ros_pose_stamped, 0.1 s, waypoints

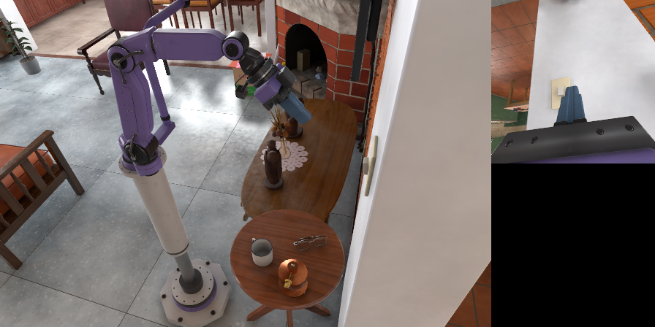R 572 -63 1270, 67 0 -75, 0 100 0, 0. Camera 697 -702 1720, -30 68 -67, 94 32 -10
pose: {position: {x: 0.5722, y: -0.0628, z: 1.2699}, orientation: {x: -0.002, y: 0.934, z: 0.000, w: 0.357}}
gripper: {position: 0.0000}

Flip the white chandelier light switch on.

pose: {position: {x: 0.5986, y: -0.0771, z: 1.2671}, orientation: {x: -0.001, y: 0.924, z: 0.000, w: 0.383}}
gripper: {position: 0.0001}
